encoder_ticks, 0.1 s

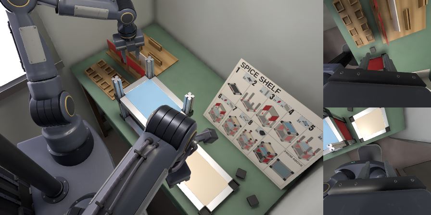R joints -55 -6 -23 103 -19 92 33, 303 -170 1145, 0 0 -100, 1 -100 0, 42. L joints 70 19 64 104 -40 70 91, 389 372 980, -1 0 -100, 99 -11 -1, 42. Torso joints 496. Base. Camera 211 -342 1746, 22 49 -85, 92 -40 0
1425,1984,1787,3225,1834,3100,2421,42,2844,2269,2777,3226,1593,2849,3083,42,496,0,0,2048

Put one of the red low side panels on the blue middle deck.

1425,1985,1786,3224,1834,3101,2421,42,2823,2313,2741,3198,1553,2840,3185,42,496,0,0,2048
